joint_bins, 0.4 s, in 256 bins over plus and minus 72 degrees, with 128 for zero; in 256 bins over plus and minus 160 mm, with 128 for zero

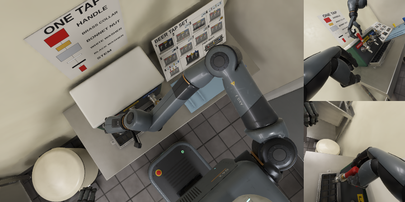R joints 94 36 -113 113 35 -34 81, 474 105 1060, 0 -2 -100, 63 78 -1, 26, tips 17 25 124, 25 68 125, 6 68 124, -13 40 67. L joints -40 41 9 92 -49 58 69, 330 371 977, 37 -39 -84, -60 59 -54, 22, tips 17 -27 123, 25 -66 124, 6 -66 125, -14 -66 121. Torso joints 843. Base. Camera 316 44 2107, 15 -12 -98, -64 -76 0

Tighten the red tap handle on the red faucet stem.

163 101 84 99 137 222 90 69 128 128 128 128 128 128 128 128 128 128 128 128 128 128 128 129 128 128 128 59 128 128 128 128 128 128 128 128 128 128 128 128 128 128 128 128
